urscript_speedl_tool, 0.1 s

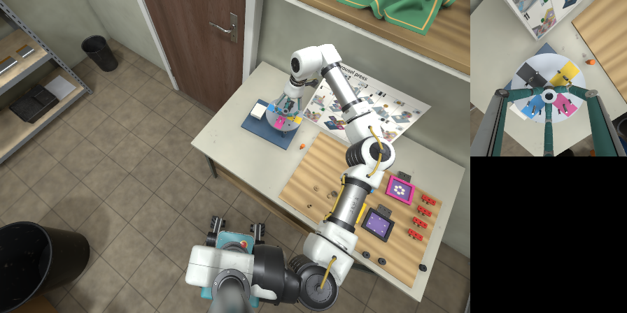R 228 809 530, 0 100 0, -27 0 -96, 25, tips 0 -18 198, 16 9 199, -17 10 199. Base. Camera 958, 0 93 36, 100 0 0

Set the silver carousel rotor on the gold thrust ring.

speedl(in_tool([0.000, 0.000, 0.000, 0.00, 0.00, 0.00]), a=5)
rq_move(241)
set_thumb([0.000, 0.000, 0.000])
set_index([0.000, 0.000, 0.000])
set_middle([0.000, 0.000, 0.000])
set_base([0.000, 0.000, 0.00])
